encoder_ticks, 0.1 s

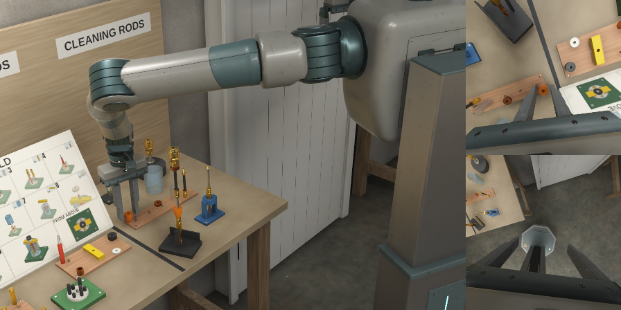R joints 101 18 -76 132 -70 95 -64, 362 -28 456, 0 0 -100, 0 -100 0, 128. L joints 76 72 -119 87 86 -47 -149, 465 597 37, 0 0 -100, -23 97 0, 36. Torso joints 870. Base. Camera -1003 885 1032, 81 -34 -48, -40 -92 -2
3201,2256,1181,3553,1247,3132,1323,128,2909,2871,689,3043,3031,1518,351,36,870,0,0,2048

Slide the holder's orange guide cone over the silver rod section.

3200,2256,1181,3553,1246,3132,1323,128,2908,2869,690,3040,3034,1518,349,0,870,0,0,2048
